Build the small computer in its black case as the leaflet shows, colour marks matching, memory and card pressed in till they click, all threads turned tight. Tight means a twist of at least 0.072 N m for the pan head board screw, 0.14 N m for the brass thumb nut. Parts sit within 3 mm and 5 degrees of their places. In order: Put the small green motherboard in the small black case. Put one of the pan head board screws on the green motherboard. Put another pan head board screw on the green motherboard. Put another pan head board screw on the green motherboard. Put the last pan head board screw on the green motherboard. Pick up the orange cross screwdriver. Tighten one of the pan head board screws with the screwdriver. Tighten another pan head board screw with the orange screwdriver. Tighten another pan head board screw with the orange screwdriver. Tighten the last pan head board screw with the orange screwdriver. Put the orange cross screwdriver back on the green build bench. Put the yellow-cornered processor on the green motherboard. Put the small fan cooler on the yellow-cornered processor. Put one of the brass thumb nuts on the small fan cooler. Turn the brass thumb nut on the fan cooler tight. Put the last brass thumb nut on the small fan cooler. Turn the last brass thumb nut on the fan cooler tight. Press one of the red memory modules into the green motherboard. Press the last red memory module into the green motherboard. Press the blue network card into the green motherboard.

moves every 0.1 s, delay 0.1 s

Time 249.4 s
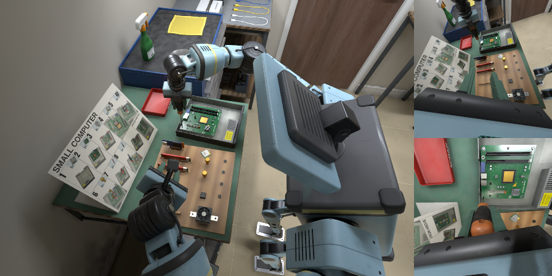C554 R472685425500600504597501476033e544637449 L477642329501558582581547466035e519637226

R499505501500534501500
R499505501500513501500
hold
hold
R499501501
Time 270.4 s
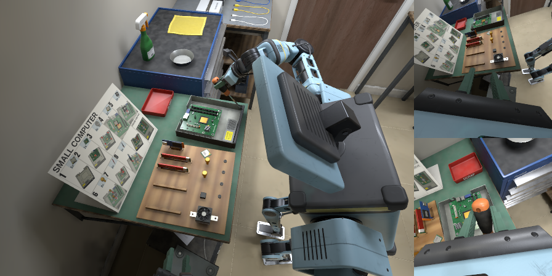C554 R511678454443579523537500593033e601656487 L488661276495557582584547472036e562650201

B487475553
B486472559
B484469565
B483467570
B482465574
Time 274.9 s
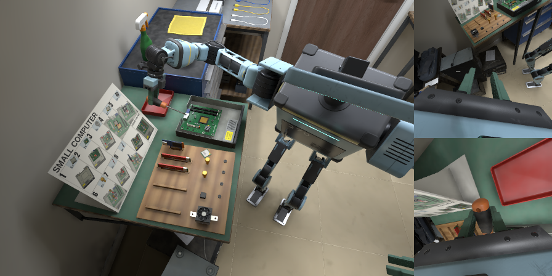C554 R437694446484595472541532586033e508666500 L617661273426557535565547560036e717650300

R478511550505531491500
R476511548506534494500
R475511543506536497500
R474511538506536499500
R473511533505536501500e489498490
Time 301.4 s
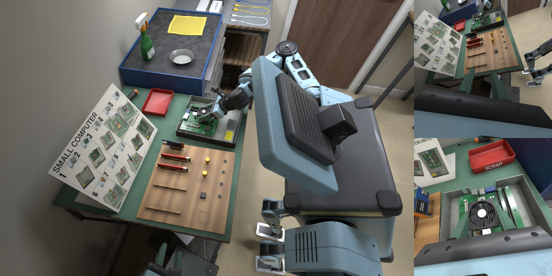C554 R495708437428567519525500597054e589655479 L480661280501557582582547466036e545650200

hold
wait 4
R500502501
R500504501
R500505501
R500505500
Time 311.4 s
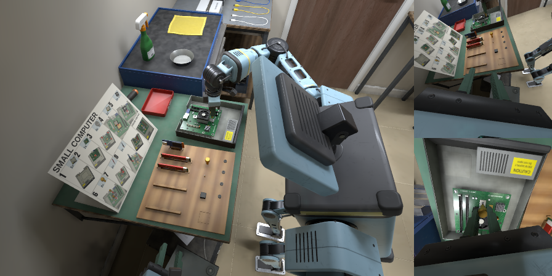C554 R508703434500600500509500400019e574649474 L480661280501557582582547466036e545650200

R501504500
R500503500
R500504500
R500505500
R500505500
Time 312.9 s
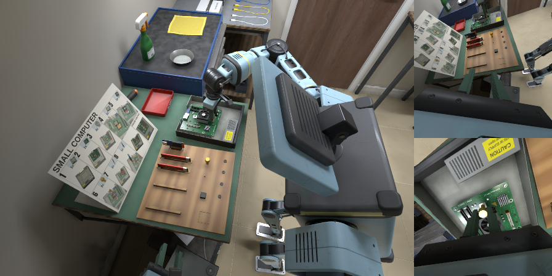C554 R508707434500600500435500424019e574649474 L480661280501557582582547466036e545651200

R500501500499557501500
R500501500499558501500e501498500
R500501500499559501500
R501501500499558501500
R501501500499558501500e501499500
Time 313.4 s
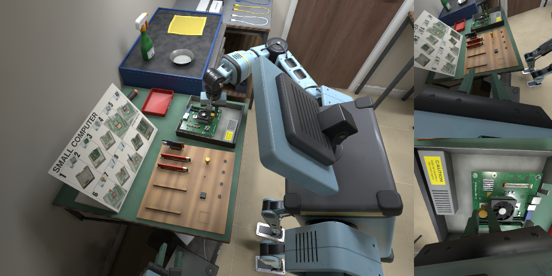C554 R508707434500600500402500522019e574649474 L480661280501557582582547466036e545650200

R501501500499558501500
R501501500500558501500e501498500
R501501500500558500500
R501501500500558500500e501497500
R501501500499558500500
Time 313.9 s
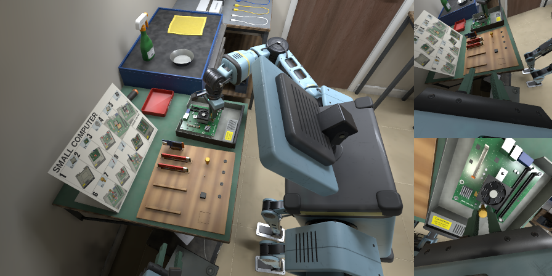C554 R508708434500600500474500597019e574647474 L480661280501557582582547466036e545650200

R501501499499558500500
R501501499499558500500e501497500
R501501499499558500500
R501501499499558500500
R501501499499558500500e501497500
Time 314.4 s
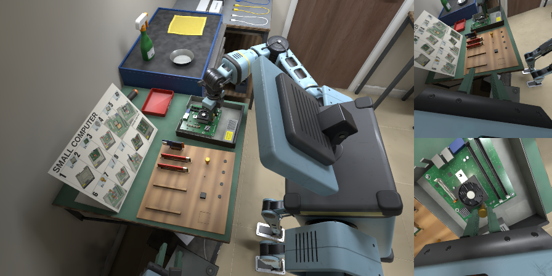C554 R508708434500600501574499568019e574646474 L480661280501557582582547466036e545650200

R501501499499558500500
R501501499498558500500
R501501499498558501500e502497500
R501501499499554501500
R501501499500534500500
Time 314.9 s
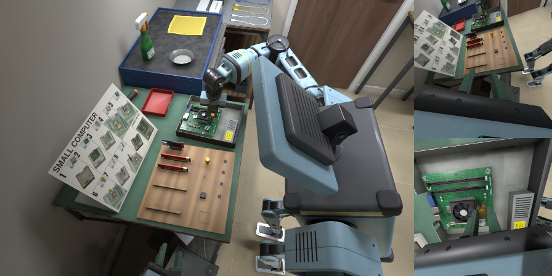C554 R508708434500600500595500468019e574644473 L480661280501557582582547466036e545651200

hold
hold
hold
R500500500500500500500
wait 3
R500500500500500500510
R500500500500500500508
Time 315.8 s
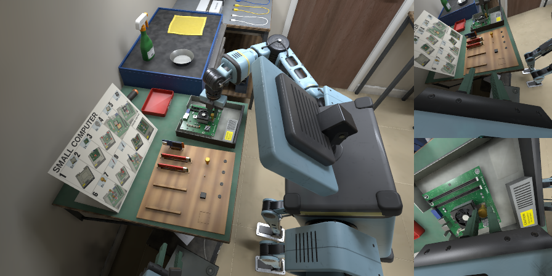C554 R508708434501600500591500458020e574644473 L480661280501557582582547466036e545651200

hold
hold
R500500500500490500500
R500500499500469501500
R500500499500451500500
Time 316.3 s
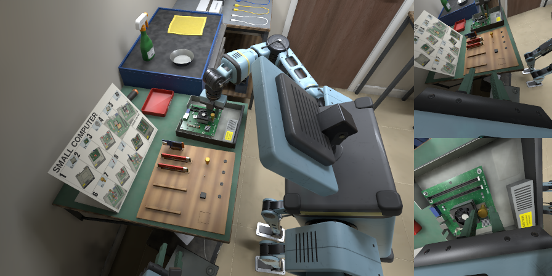C554 R508708434500600500597500477027e574645473 L480661280501557582582547466036e545651200

R500500500500445500500e500500500
R500500500501444500500
R500499500501443500500
R501500500500443500500
R500500501500444500500e502501501
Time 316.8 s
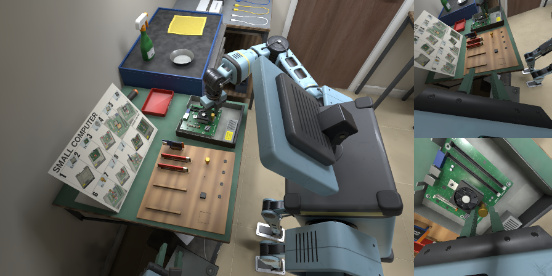C554 R508708434500600500568500573027e574647474 L480661280501557582582547466036e545650200

R500500500501443500500
R500500500501444500500
R500500500500444500500
R500500500500443500500e500500500
R500500500501443500500
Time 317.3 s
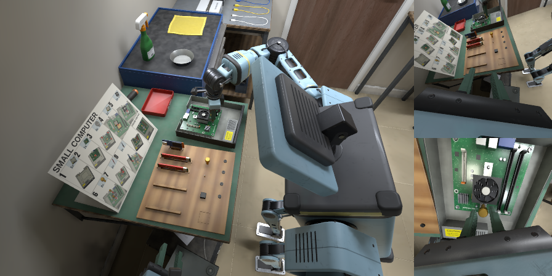C554 R508708434500600500469500595027e574648474 L480661280501557582582547466036e545651200

R500500500501444500500
R500501500500444500500
R500500500500444500500e500501500
R500500500501443500500
R500499500501443500500
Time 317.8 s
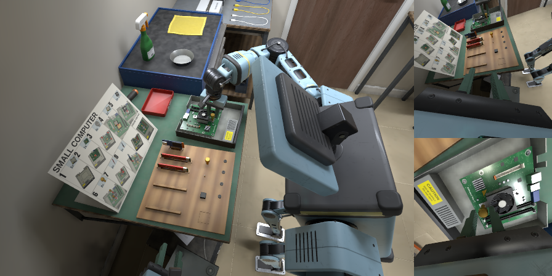C554 R508708434500600500402500519027e574649474 L480661280501557582582547466036e545650200

R500500500500444500500e500501500
R500500500500444500500
R500500500501443500500
R500501500501443500500e500501500
R500500500501443500500
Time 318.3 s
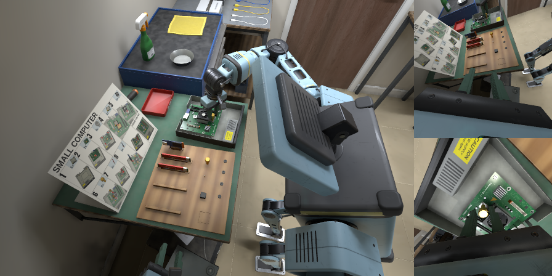C554 R508708434500600500435500424027e574650474 L480661280501557582582547466036e545650200

R500499500501443500500
R500500500500453500500
R500501500500475499500e499497499
hold
R500499500500499500500
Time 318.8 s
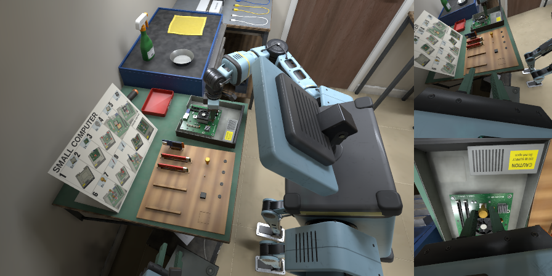C554 R508708434500600500495500400027e574649474 L480661280501557582582547466036e545651200

R500500500
hold
R500500500500501500473
hold
hold
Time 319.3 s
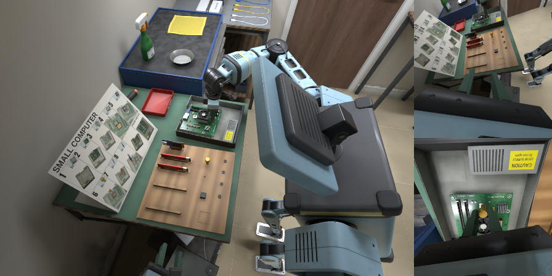C554 R508708434500600500495500400020e574650474 L480661280501557582582547466036e545651200

hold
R500500500500509500500
R500500500500531500500
R500500500500551500500
R500500500500558500500
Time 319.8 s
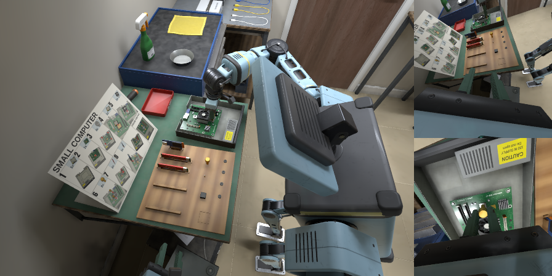C554 R508708434500600500454500411019e574650474 L480661280501557582582547466036e545651200

R500500500499559500500e502495500
R500500500499559500500
R500500500499559501500
R500500500499559501500
R500500500499560501500e501498500
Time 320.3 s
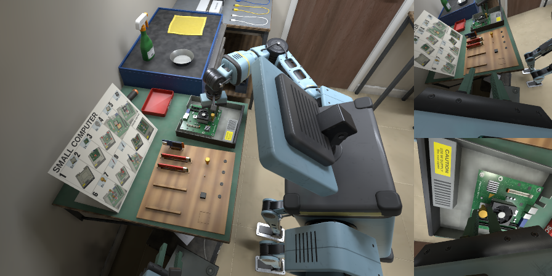C554 R508708434500600500400500501019e574649474 L480661280501557582582547466036e545651200

R500500500499559501500
R501500500499558500500
R501500500499559500500e501498500
R501500500500559500500
R501500500500559500500e499497499
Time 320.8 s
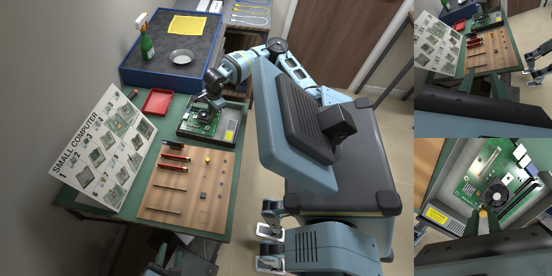C554 R508708434500600500457500590019e574648474 L480661280501557582582547466036e545651200

R501500500499559500500
R501500500499559500500e502495500
R501500500499559500500
R501500499499559500500
R501500499499559500500
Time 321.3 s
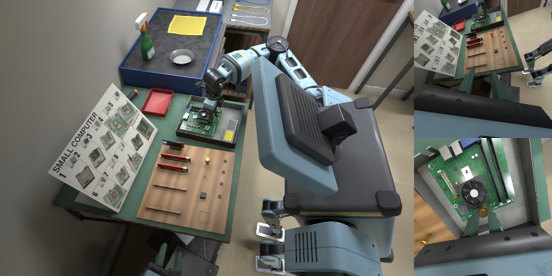C554 R508708434500600501561499579019e574646474 L480661280501557582582547466036e545651200

R501500499499559500500e501497500
R501499499498560501500
R501499499499559501500e502495500
R501499499499550500500
R501499499499527500500
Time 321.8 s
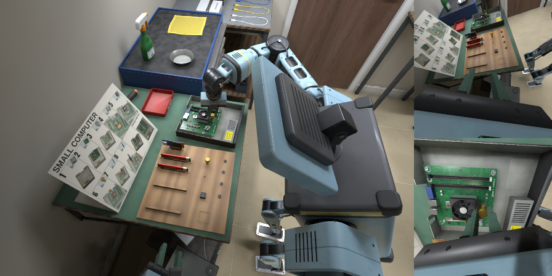C554 R508708434500600501599500485019e574645473 L480661280501557582582547466036e545650200

hold
hold
R500499499500500500510
R500499499500500500507
R500500500499498500500
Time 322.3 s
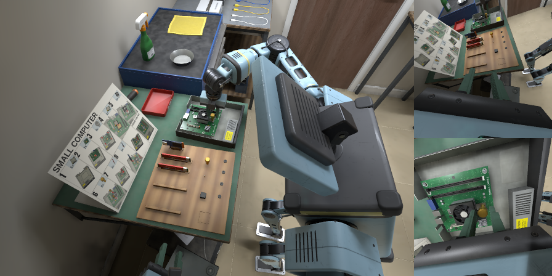C554 R508707434500600501597500478029e574645473 L480661280501557582582547466036e545650200

R500500500500481500500
R500500500500459500500
R500500500500447500500e500501500
R500500500500443500500
R500500500501443500500
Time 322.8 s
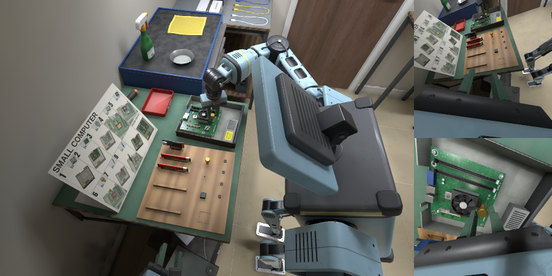C554 R508707434500600500588500548026e574646474 L480661280501557582582547466036e545651200

R500500500501444500500
R500500500500444500500e502500501
R500500500500443500500
R500500500501443500500
R500500500501443500500e501502501
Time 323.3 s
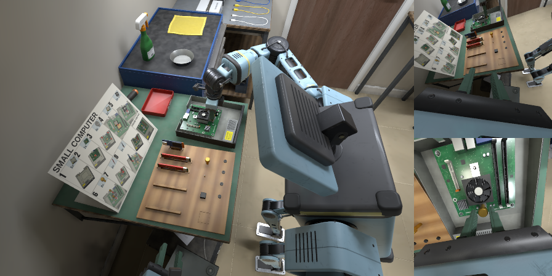C554 R508707434500600500501500600026e574647474 L480661280501557582582547466036e545651200

R500500500500444500500
R500500500500444500500
R500501500500444500500e500501500
R500500500501443500500
R500500500501444500500
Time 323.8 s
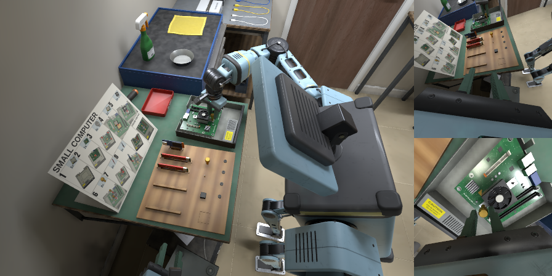C554 R508708434500600500413500550026e574648474 L480661280501557582582547466036e545651200

R500500500500444500500e500500500
R500500500500444500500
R500499500501444500500
R501501500501444500500
R500500500500444500500e500502500
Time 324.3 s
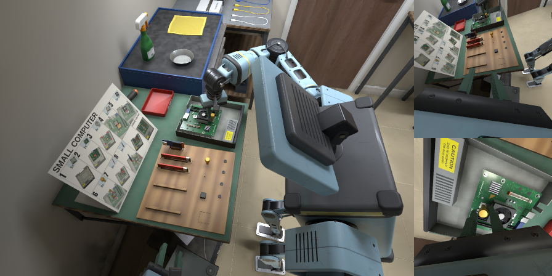C554 R508708434500600500414500449026e574650474 L480661280501557582582547466036e545650200

R500500500500443500500
R500500500501444500500e500500500
R500500500501444500500
R500500500501445500500
R500500500501463500500
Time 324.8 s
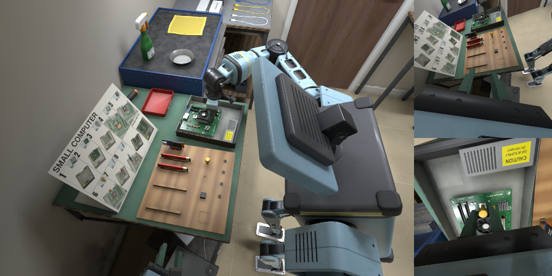C554 R508708434500600500501500400026e574651474 L480661280501557582582547466036e545651200

R500500500500485500500
hold
hold
R500500500500500500474
hold
